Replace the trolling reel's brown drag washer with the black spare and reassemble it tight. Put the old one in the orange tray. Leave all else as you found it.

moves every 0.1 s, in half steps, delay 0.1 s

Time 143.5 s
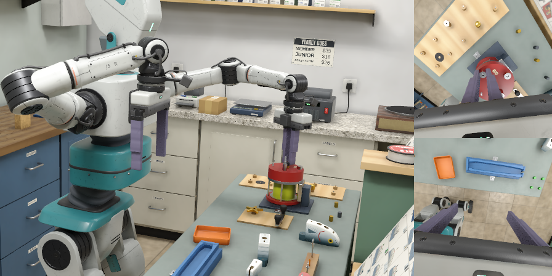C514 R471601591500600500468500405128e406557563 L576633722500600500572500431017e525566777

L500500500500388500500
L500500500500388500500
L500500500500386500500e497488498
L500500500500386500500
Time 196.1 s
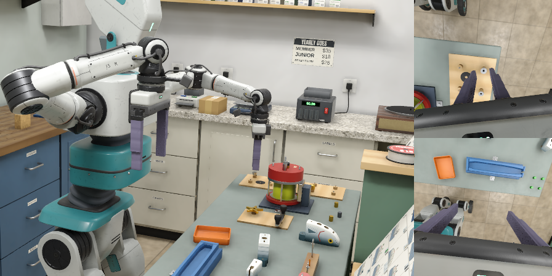C514 R471601591500600500468500405128e406557563 L554653775500600500506500600034e493578818

L515430445502558501500
L521432425502574501500
L526434410500582500500
L529438402500586500500
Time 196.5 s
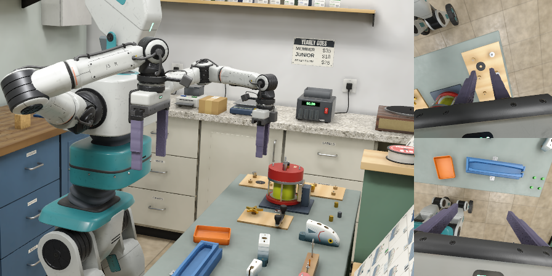C514 R471601591500600500468500405128e406557563 L558638762500600500551500586034e500572812

L530444397500588500500
L531450396499588502500
L530456393500588500500e555464414
L531462396498584499500e546466413
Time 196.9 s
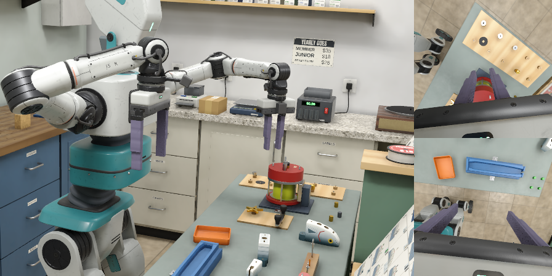C514 R471601591500600499468500405128e406557563 L565626739499600500594500535034e514564797

L530468400498578499500
L525478411498566499500
L520490427500552500500
L515500448500532500500
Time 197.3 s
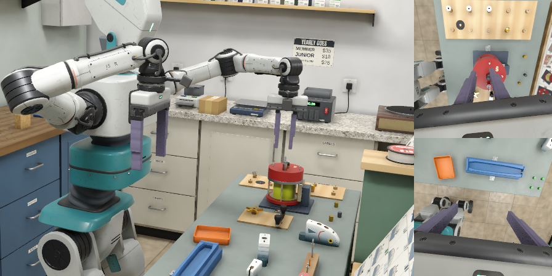C514 R471601591500600500468500405128e406557563 L571620718499600500598501481034e523558777

L512512464498514499500
L508530481
L503542495
L500546500
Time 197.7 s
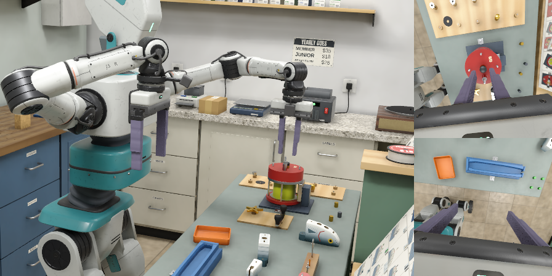C514 R471601591500600500468500405128e406557563 L573624711499600500595501470034e526560769

L499542502
L499536502
L500526500500500500476
L500514500
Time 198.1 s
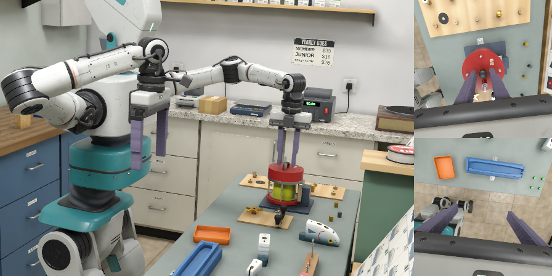C514 R471601591500600500468500405128e406557563 L573633711500600500596500471034e527564770

hold
hold
hold
hold
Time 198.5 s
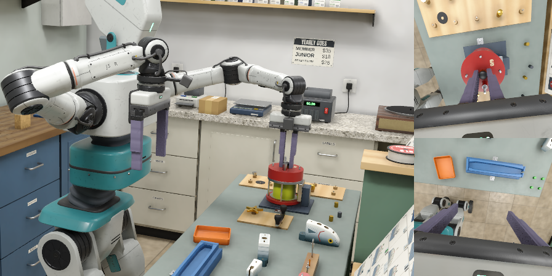C514 R471601591500600500468500405128e406557563 L573634711500600500596500470021e527565770

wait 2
L500486500
L500472500
L500456500
L500446500
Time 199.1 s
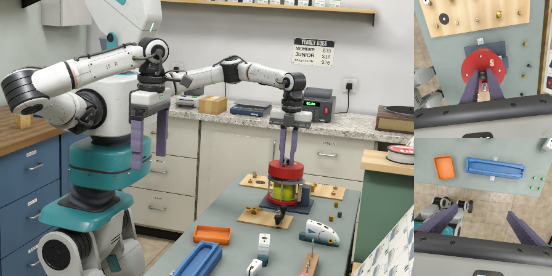C514 R471601591500600500468500405128e406557563 L573630711500600500596500471021e527563770

L500442500
L499444497e494474491
L501448498e492472490
L499450502
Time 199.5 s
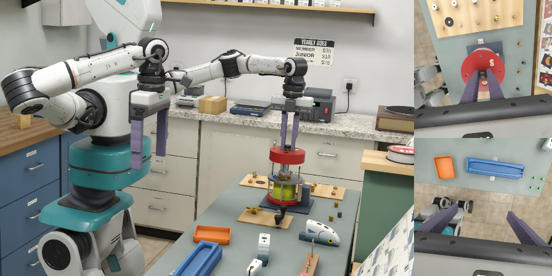C514 R471601591500600500468500405128e406557563 L573618711500600500596500470021e526559769

L491456503
L481462504
L460466514
L438470521
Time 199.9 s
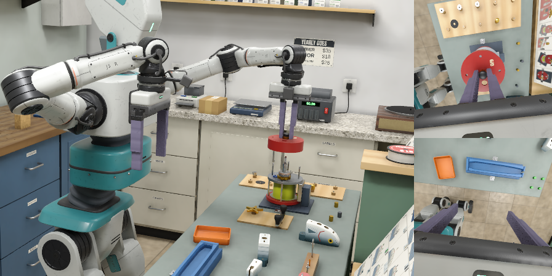C514 R471601591500600500468500405128e406557563 L570609712500600500596500470021e524554769

L420488526
L412510528
L416540526e476514561
L425568522e481522554
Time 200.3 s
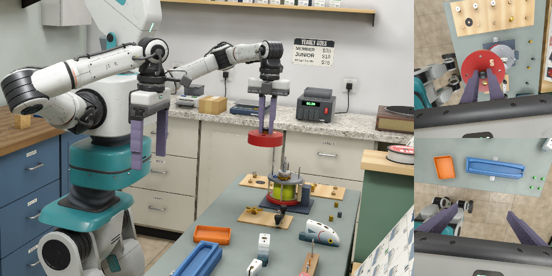C514 R471601591500600500468500405128e406557563 L552608718501600500596499470021e519553782

L440592518e488534543
L455606513e495542533
L470610509e501542520
L481604507e505538511
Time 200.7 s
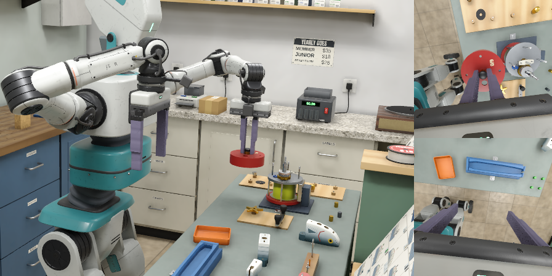C514 R471601591500600500468500405128e406557563 L540629721500600500596500470021e516560792

L489588505e507532504
L494570501e506526502
L497550501e504520501
L500532500e504510498
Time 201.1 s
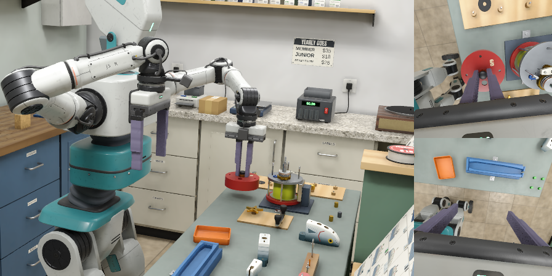C514 R471601591500600500468500405128e406557563 L538648722500600500596501471021e517568793

L500514500
L500502500
hold
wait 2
L500508500
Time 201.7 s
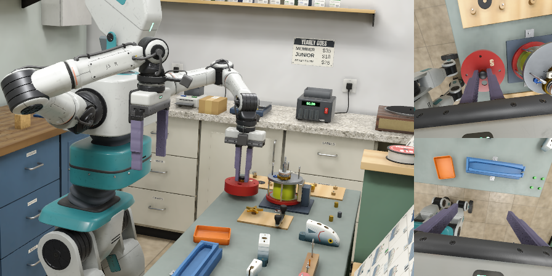C514 R471601591500600500468500405128e406557563 L538651722500600500596500471021e518569793

L500516500
L500520500
L500518500
L500516500
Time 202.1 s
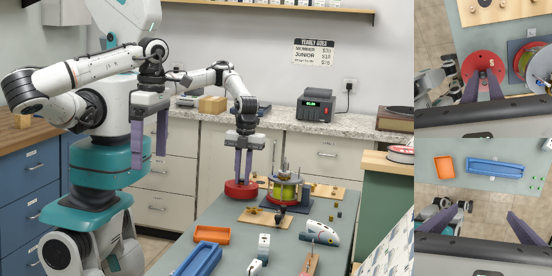C514 R471601591500600500468500405128e406557563 L538654722500600500596500470021e518570793

L500514500500500500513
L500508500
hold
hold
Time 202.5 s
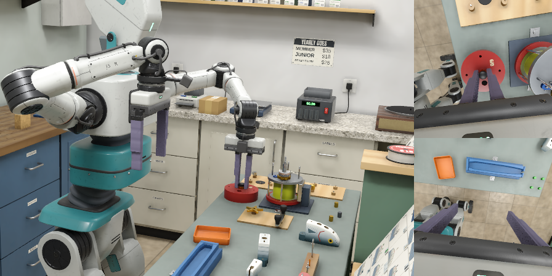C514 R471601591500600500468500405128e406557563 L538657722499600500596501471021e519572792

hold
hold
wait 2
L500486500
L500470500500500500491
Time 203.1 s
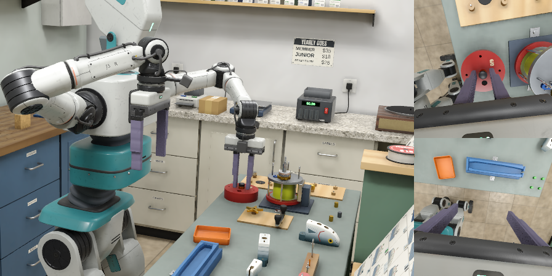C514 R471601591500600500468500405128e406557563 L538657722500600500596500470034e519572792

L501454498
L504440498
L516422491
L531410482e504458476
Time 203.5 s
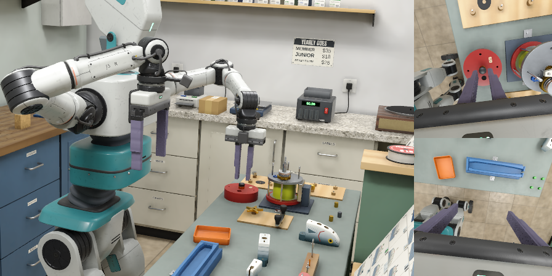C514 R471601591500600500468500405128e406557563 L539647722500600500596500470025e518568793

L550410471
L569418462
L580432455
L584448453
